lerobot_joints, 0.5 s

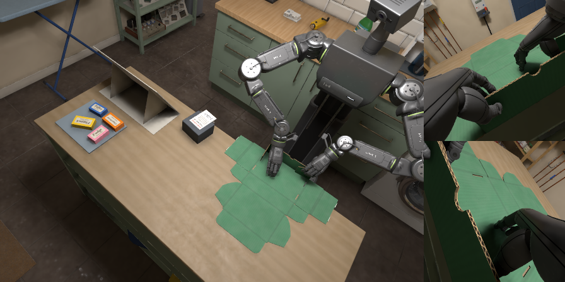R joints 72 34 -114 109 21 -47 75, 441 -46 853, 0 -1 -100, 83 55 0, 81, tips 13 -7 104, 17 86 105, 3 92 103, -10 89 102, -24 88 86. L joints 53 50 -104 132 -7 -67 111, 374 78 893, 13 -31 -94, -99 2 -14, 6, tips 13 -39 102, 17 -60 105, 0 -55 106, -11 -55 102, -24 -57 92. Torso joints 805. Base. Camera 1210 35 1918, -51 -30 -81, -63 77 12
{"right_j1.pos": 71.6, "right_j2.pos": 34.4, "right_j3.pos": -114.5, "right_j4.pos": 109.4, "right_j5.pos": 21.4, "right_j6.pos": -47.0, "right_j7.pos": 74.9, "right_grip.pos": 100, "right_thumb_x.pos": 12.5, "right_thumb_y.pos": -6.9, "right_thumb_z.pos": 104.3, "right_index_x.pos": 17.4, "right_index_y.pos": 86.2, "right_index_z.pos": 105.2, "right_middle_x.pos": 2.9, "right_middle_y.pos": 91.8, "right_middle_z.pos": 103.0, "right_ring_x.pos": -10.2, "right_ring_y.pos": 89.4, "right_ring_z.pos": 102.2, "right_little_x.pos": -23.9, "right_little_y.pos": 87.6, "right_little_z.pos": 85.8, "left_j1.pos": 52.7, "left_j2.pos": 49.8, "left_j3.pos": -103.9, "left_j4.pos": 131.7, "left_j5.pos": -6.8, "left_j6.pos": -66.8, "left_j7.pos": 110.5, "left_grip.pos": 7, "left_thumb_x.pos": 12.8, "left_thumb_y.pos": -38.8, "left_thumb_z.pos": 101.6, "left_index_x.pos": 17.4, "left_index_y.pos": -59.5, "left_index_z.pos": 104.5, "left_middle_x.pos": 0.3, "left_middle_y.pos": -55.2, "left_middle_z.pos": 105.7, "left_ring_x.pos": -10.6, "left_ring_y.pos": -54.9, "left_ring_z.pos": 102.1, "left_little_x.pos": -23.6, "left_little_y.pos": -57.4, "left_little_z.pos": 91.9, "t1.pos": 804.9, "forward.pos": 0.0, "left.pos": 0.0, "turn_left.pos": 0.0}

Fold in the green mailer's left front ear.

{"right_j1.pos": 71.9, "right_j2.pos": 33.3, "right_j3.pos": -115.3, "right_j4.pos": 107.6, "right_j5.pos": 24.3, "right_j6.pos": -46.1, "right_j7.pos": 73.7, "right_grip.pos": 100, "right_thumb_x.pos": 12.5, "right_thumb_y.pos": -9.2, "right_thumb_z.pos": 103.3, "right_index_x.pos": 17.4, "right_index_y.pos": 88.1, "right_index_z.pos": 104.3, "right_middle_x.pos": 3.7, "right_middle_y.pos": 87.6, "right_middle_z.pos": 105.4, "right_ring_x.pos": -10.0, "right_ring_y.pos": 89.0, "right_ring_z.pos": 102.4, "right_little_x.pos": -23.9, "right_little_y.pos": 87.7, "right_little_z.pos": 85.8, "left_j1.pos": 55.0, "left_j2.pos": 48.7, "left_j3.pos": -102.1, "left_j4.pos": 129.4, "left_j5.pos": -2.5, "left_j6.pos": -65.2, "left_j7.pos": 108.9, "left_grip.pos": 56, "left_thumb_x.pos": 13.3, "left_thumb_y.pos": -10.8, "left_thumb_z.pos": 103.4, "left_index_x.pos": 17.3, "left_index_y.pos": -78.1, "left_index_z.pos": 104.6, "left_middle_x.pos": 0.8, "left_middle_y.pos": -65.2, "left_middle_z.pos": 104.5, "left_ring_x.pos": -10.9, "left_ring_y.pos": -64.0, "left_ring_z.pos": 102.1, "left_little_x.pos": -23.6, "left_little_y.pos": -68.3, "left_little_z.pos": 91.9, "t1.pos": 804.2, "forward.pos": -0.1, "left.pos": -0.1, "turn_left.pos": 0.0}
